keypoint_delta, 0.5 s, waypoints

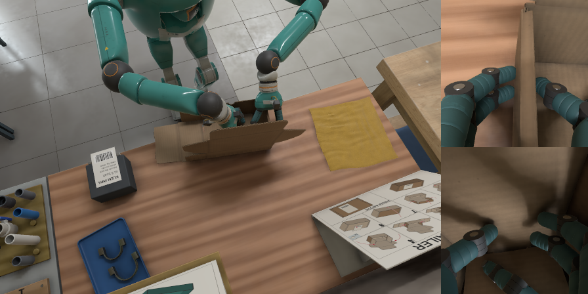R 79 844 396, 43 89 13, -11 -9 99, 38, tips 0 -26 144, 12 32 146, -12 24 146. L 178 833 372, 10 69 -72, -99 -1 -15, 17, tips 0 29 145, 12 -6 147, -12 -6 146. Base. Camera 1646, 1 93 36, 100 -1 0

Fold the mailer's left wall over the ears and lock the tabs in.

R501519499497500516499501491t500506499i500490500m500497500 L500517495520508510486507505t500477491i500520489m500519490 B500500500
